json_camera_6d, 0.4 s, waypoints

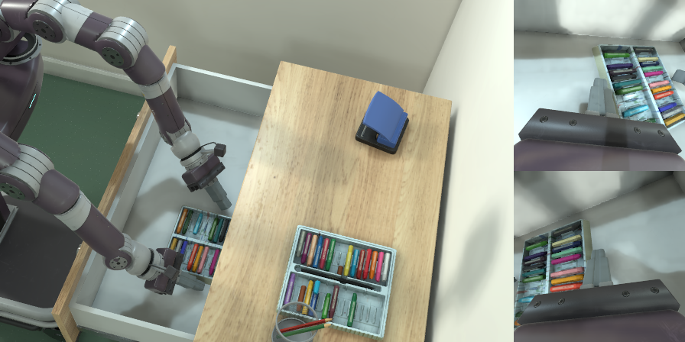R -139 266 1570, 71 42 56, -25 90 -36, 0. L -81 83 1691, 52 82 23, -57 54 -62, 0. Camera 1490, 7 -54 -84
{"right": {"position": [-0.139, 0.266, 1.570], "rotation": [0.656, -0.113, -0.746, -0.250, 0.900, -0.356], "gripper": 0.000}, "left": {"position": [-0.081, 0.083, 1.691], "rotation": [0.630, -0.195, -0.752, -0.573, 0.537, -0.620], "gripper": 0.000}}

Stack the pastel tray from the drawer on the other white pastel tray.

{"right": {"position": [-0.136, 0.253, 1.584], "rotation": [0.656, -0.112, -0.746, -0.243, 0.905, -0.349], "gripper": 0.000}, "left": {"position": [-0.087, 0.101, 1.684], "rotation": [0.628, -0.197, -0.753, -0.573, 0.537, -0.619], "gripper": 0.000}}
